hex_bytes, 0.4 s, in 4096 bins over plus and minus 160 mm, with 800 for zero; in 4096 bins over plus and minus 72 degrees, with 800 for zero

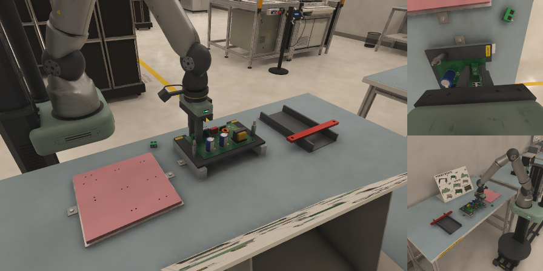R -15 401 589, 0 100 0, -51 0 86, 25. Base. Camera 460, 1 56 83, 100 -2 0

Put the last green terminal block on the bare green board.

81780E6EC8007F67EBC58800800800
